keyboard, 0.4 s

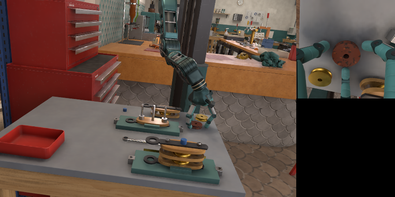R 246 410 927, 0 100 0, -97 0 26, 70, tips 0 -43 152, 38 22 152, -37 21 152. Base. Camera 1277, 3 33 94, 100 -10 0

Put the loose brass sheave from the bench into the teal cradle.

> d3 r24 w6 q1
